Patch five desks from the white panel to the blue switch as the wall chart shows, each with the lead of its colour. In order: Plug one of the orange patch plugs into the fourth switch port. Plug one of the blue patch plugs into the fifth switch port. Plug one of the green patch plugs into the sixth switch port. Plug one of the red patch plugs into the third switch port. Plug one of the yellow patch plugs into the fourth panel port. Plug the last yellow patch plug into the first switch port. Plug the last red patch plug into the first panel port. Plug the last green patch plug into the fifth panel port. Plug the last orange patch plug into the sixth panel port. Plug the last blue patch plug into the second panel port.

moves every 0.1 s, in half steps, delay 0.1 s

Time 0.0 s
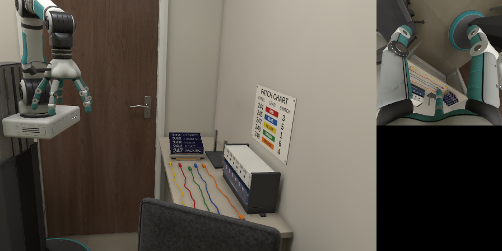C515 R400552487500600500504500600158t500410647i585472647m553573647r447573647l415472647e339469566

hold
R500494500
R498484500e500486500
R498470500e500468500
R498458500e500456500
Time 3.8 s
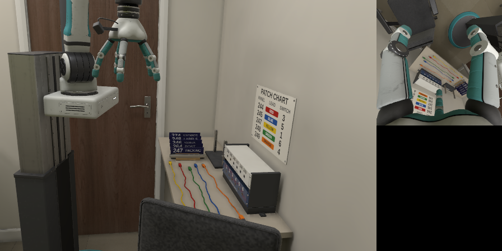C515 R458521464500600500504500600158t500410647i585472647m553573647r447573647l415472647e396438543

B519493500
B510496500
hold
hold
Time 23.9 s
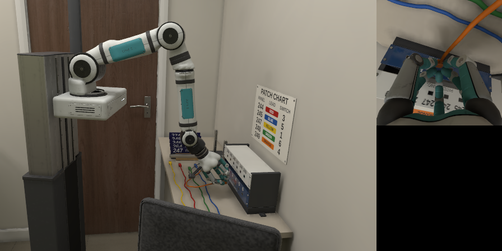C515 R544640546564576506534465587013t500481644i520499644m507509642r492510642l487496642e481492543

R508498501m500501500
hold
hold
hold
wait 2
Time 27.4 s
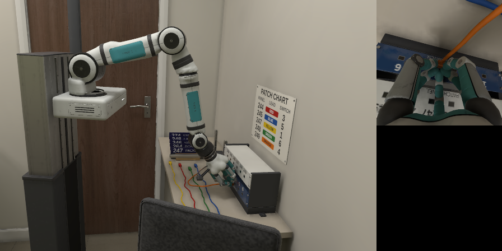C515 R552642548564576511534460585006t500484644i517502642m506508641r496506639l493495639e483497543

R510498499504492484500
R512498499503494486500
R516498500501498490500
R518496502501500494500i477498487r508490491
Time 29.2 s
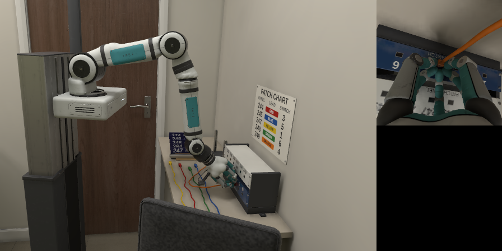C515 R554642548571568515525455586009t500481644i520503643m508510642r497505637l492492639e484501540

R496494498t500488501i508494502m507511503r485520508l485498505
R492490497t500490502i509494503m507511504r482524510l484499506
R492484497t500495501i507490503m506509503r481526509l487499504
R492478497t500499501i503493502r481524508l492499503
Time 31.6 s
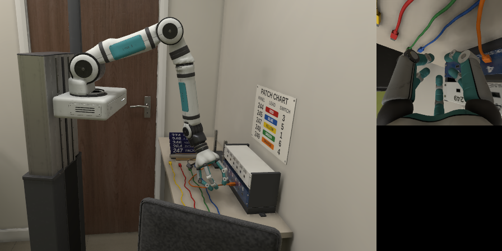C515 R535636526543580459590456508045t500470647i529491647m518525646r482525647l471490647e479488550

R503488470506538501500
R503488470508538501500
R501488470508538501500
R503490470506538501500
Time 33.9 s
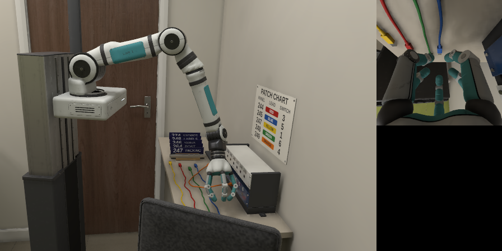C515 R537641506509584446570456443045t500470647i529491647m518525646r482525647l471490647e483498543

R500538482475500493500
R500538480478500496500
R500534480486500499500
R500528484494498499500t500502500i498500500m499499500r501499500l502501500
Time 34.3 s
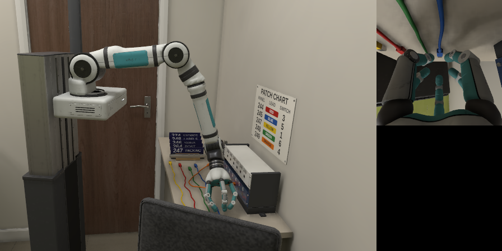C515 R537649502511573432568444452045t500470647i529491647m518525646r482525647l471490647e486511545

R499516490t500505500i495501500m497496500r503496500l505502500
R498506496
Rt500505500i495502500m497496500r503496500l505502500
R498500500t500501499i498501499m499499499r501499499l502501499
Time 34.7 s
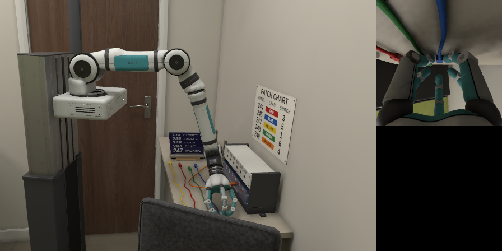C515 R538653500512571430568443454038t500473647i526491647m516522647r484523647l474492647e487516545

Rt500505498i493503497m496494497r504494497l507502497
R498500498t500509496i487504494m493490494r508489494l512504494
Rt500512495i484505492m490487492r510487492l515505492
Ri486502493m493490494r507490494
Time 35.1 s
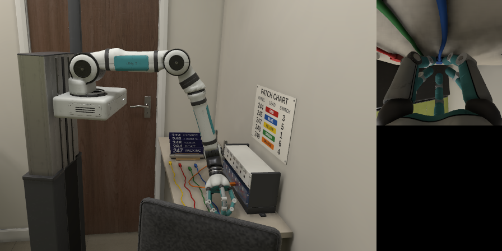C515 R538653500512571430568443454027t500478645i522495645m512517644r488517644l481494644e487516545

Ri487500494m496494497l507502497
Ri490497496m499499500r501499500l502501500
Ri490497496m499499500r501498500
Ri489497496l501502499
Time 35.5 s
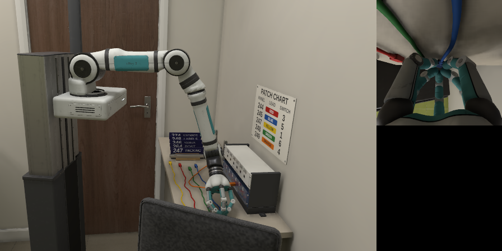C515 R538653500512571430568443454011t500482644i518501643m507508640r493509640l491496640e487516545

R498488500t500507497m498497499r502497499l503502499
R498466502500498500500
R498450504500492500500
R495446508500478502500
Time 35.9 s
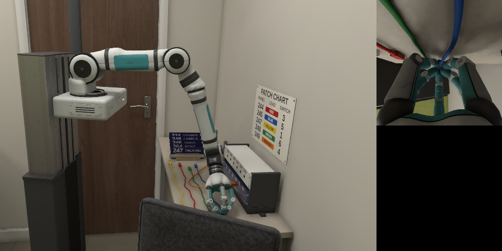C515 R538650500513571430568443455010t500482644i518501643m506508640r493509641l492496640e487513545

R495454512502468504500
R495462514501464506500
R494468516499464506500
R494470518499462506500
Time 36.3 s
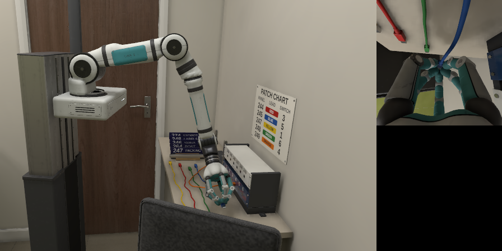C515 R537640503525572435578445469010t500482644i518501643m506508640r493509641l492496640e484501545

R494472521499462506500
R494472521500464504500
R496474524500464504500
R496474522497462506500
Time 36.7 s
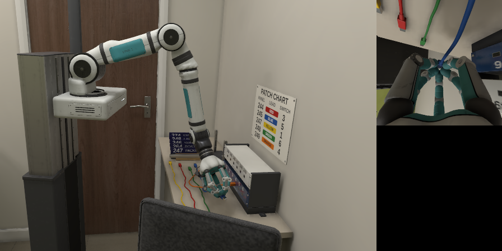C515 R537635508539572443585448492010t500482644i518501643m506508640r493509641l492496640e481492545

R494476521497462506500
R494476523498462504500
R496474524498462504500
R496474522498462504500
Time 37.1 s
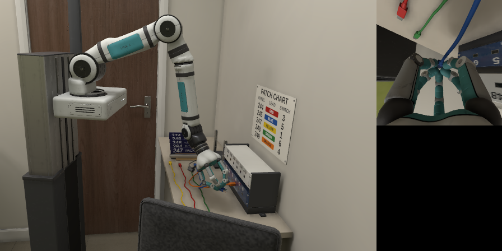C515 R537630513550573454586452517010t500482644i518501643m506508640r493509641l492496640e478486543

R496474522498464504500
R496476524498464504500
R498476524498462504500
R498476524498462504500
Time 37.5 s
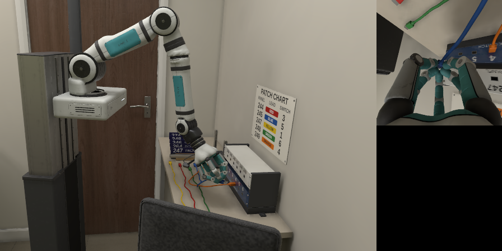C515 R536625519559574467579455541010t500482644i518502643m506508640r493509641l492496640e474479541

R498478524496462504500
R497480526496462504500
R499482528496462504500
R501484528496462504500
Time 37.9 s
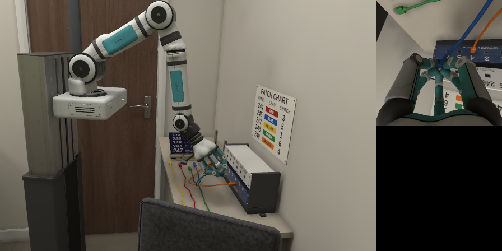C515 R536620525564575482566459563010t500482644i518502643m506508640r493509641l492496640e471475539

R505488527496462502500
R516494526498464502500
R526500523498466502500
R536504518496472502500
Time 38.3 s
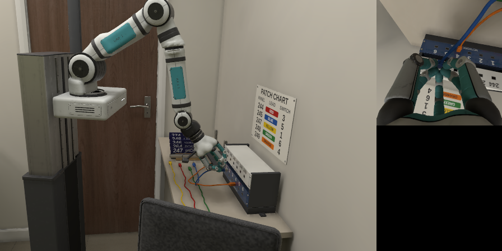C515 R538618532565576498547463580010t500482644i518502643m506508640r493509641l492496640e469473537

R541506514498480502500
R535508510500490500500
R526506505
R512502501
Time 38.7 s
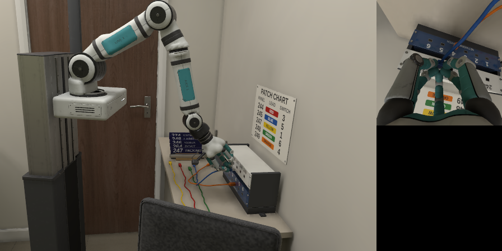C515 R546620535564577506534465587010t500482644i518502643m506508640r493509641l492496640e471476537

R502498500
hold
R500498500
R498500500500498500500
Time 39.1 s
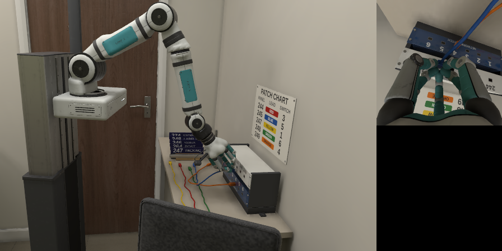C515 R548620536564576506534464587010t500482644i518502643m506508640r493509641l492496640e472477537

R498498500
hold
hold
hold
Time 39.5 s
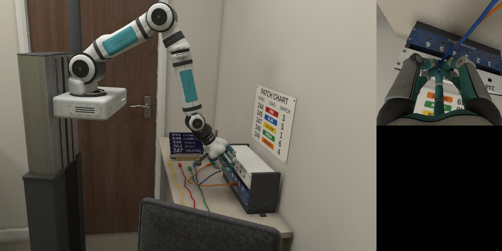C515 R548620536564576507534464587010t500482644i518502643m506508640r493509641l492496640e472477537

R498516498
R500538498498500502500
R500556498
R500564500498500502500
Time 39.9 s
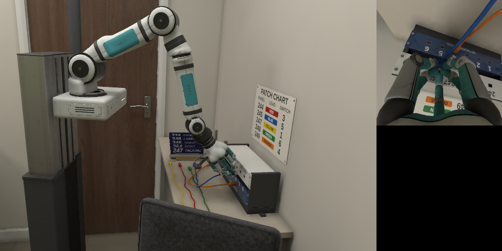C515 R549626536563577506534466588010t500482644i518502643m506508640r493509641l492496640e474480537

R500562500498500502500
R500554500498500502500
R498538500498500502500
R498524498
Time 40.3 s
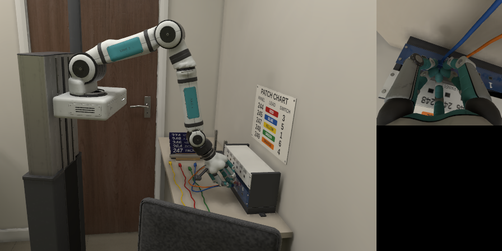C515 R549639536562578505534467588010t500482644i518502643m506508640r493509641l492496640e480491537

R498510498
R498504498
R498500500
hold
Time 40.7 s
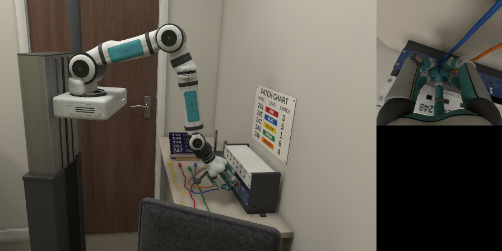C515 R549641536562578504534468588010t500482644i518502643m506508640r493509641l492496640e481494537

hold
hold
hold
R506502501500502500500
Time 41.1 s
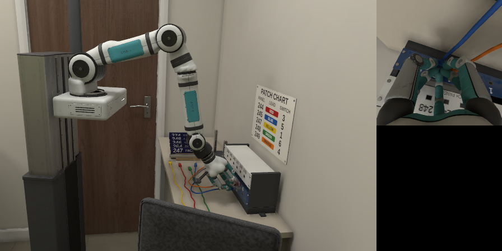C515 R549641536562578504534468588010t500482644i518502643m506508640r493509641l492496640e481494537

R512506501
R512504503
R508500501
R504498500
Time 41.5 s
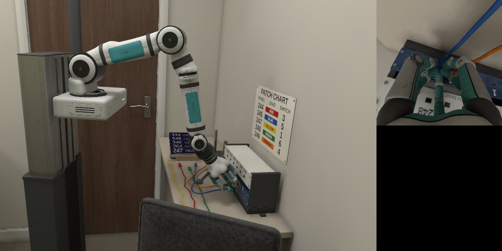C515 R551642537562578504535468588010t500482644i518502643m506508640r493509641l492496640e482496537

R502498500
R504498500
hold
R502498498
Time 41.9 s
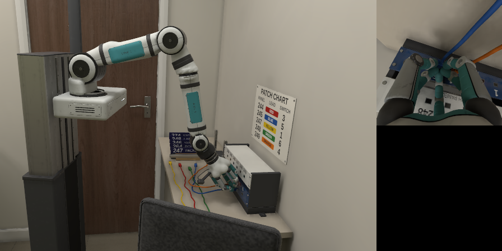C515 R553642537562578504535468588010t500482644i518502643m506508640r493509641l492496640e482496538

hold
hold
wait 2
R502498500
R504498500
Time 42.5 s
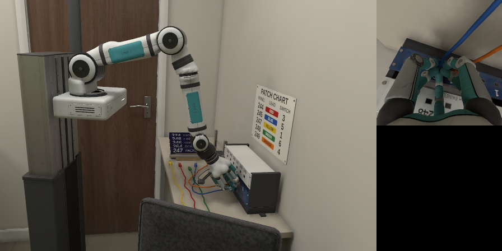C515 R553642537562578504535468588010t500482644i518502643m506508640r493509641l492496640e482496538

hold
hold
hold
R502498500500498498500t500512493i481499489m494492493r507491493l508505493
R504500498501496494500t500516491i476500486m491488490r510487489l513506490
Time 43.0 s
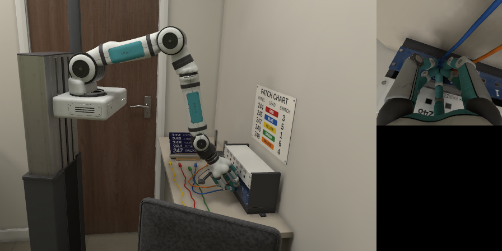C515 R553642537562578504535468588010t500482644i518502643m506508640r493509641l492496640e482497538

R506500499499496490500t500517491i475501485m490487489r510486489l514506490
R506498499499496488500t500517490l509506493
R504498498501498490500i477499486m490486488r509489490l503506497
Rm491484488l499505501
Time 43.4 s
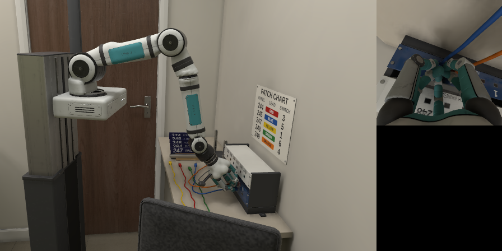C515 R554643537566575506530466589005t500484644i515504642m505509640r495503638l506497630e483498537

hold
Rt500515491i478497487m491484487r508493492l495504504
R506498497500500498500
R508498497501498492500
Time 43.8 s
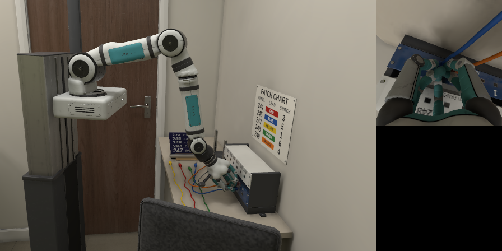C515 R554643537567574506530466589005t500484643i515504642m505509641r495502638l508498629e483499537

R510498497501498488500
R512496499501500488500
R516494500501500490500
R518496500
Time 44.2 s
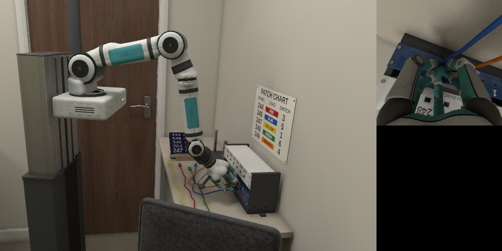C515 R554643537571570507527463589005t500484643i515504642m505509641r495502638l507498629e483500536

R518496500
Ri478496487m492483486
hold
hold
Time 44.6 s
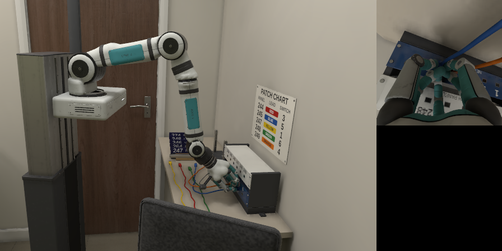C515 R555643537572569507527463589005t500484644i515504642m505509641r495502638l507498629e483501536

R508496499t500508496i489500495m496491494r504496497l498502502
R504496498t500501500i499500500m499500500r500499500l499500500
R502496498t500499500i501500500m500501500r500501500
Rm501501500
R498498500t500499499i500499499r500502499l498500501
Ri500498499m501500499r499502500
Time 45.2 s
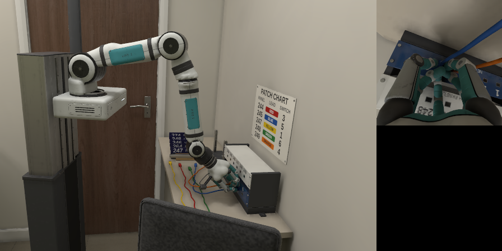C515 R555642537572569507526463589008t500482644i518505643m505511641r494502638l508498629e483501536

R496498500t500495500i504496500m503503500r496507501l492498504
R492494499t500488501i511492502m509509503r490518506l477494512
R490490497t500485502i514490503m510511504r487524507l472493514
R488486497t500491502i511487504m509510505r487524508l474495513
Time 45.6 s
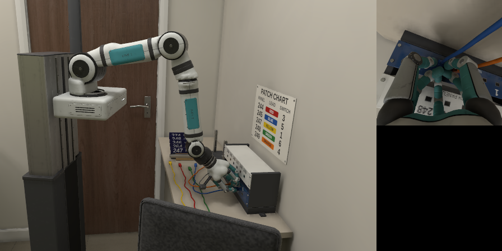C515 R555642537572569507526463589017t500477644i521502643m508514641r491508639l501496632e483501536

R486480497t500498501i504492502m506507503r486522507l482497508
R482472496t500501501r486520506l489499504
R469470491502506500500i498499501m502502501r487516505l494499502
R455470486502514502500
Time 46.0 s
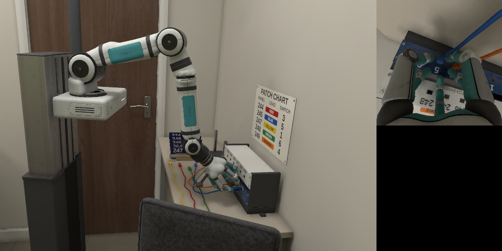C515 R551639536573568507526463589047t500469646i531491646m517524646r482529646l475491645e482497535

R454480481504524504500r499498501l498499501
R464492482505532507500r506490499
R474502483505536507500r507488498
R480506482506538505500r506491498
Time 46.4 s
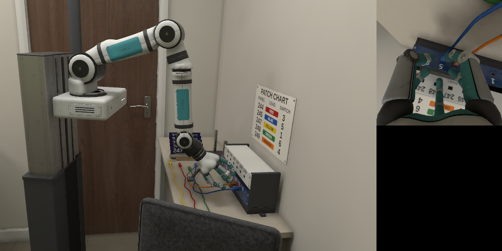C515 R543635533571570498541461583053t500469646i529490647m518525646r476534649l471490646e480491536

R482508480506538505500
R482508478506538505500
R484504476506536505500
R486502477506536505500
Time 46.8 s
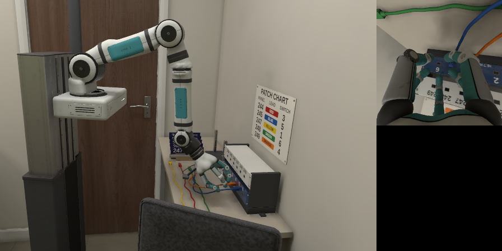C515 R539637528566573482563460566046t500469647i529490647m518525646r481526647l471490646e480490541

R486500475508538505500
R489498473508538503500
R489494473506536503500
R491494473506536503500
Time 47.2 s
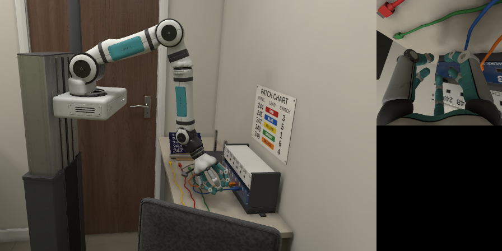C515 R536637522557576469580459544046t500469647i529490647m518525646r482525647l471490646e480490543

R491492473508536503500
R491492473508538503500
R491490471508538501500
R493490473508536501500
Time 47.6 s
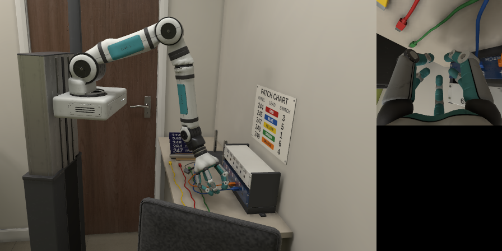C515 R534636517545579459589459519046t500469647i529490647m518525646r482525647l471490646e479488543

R493490471508536501500
R493490471508536501500
R493488471506538499500
R493488473506538499500
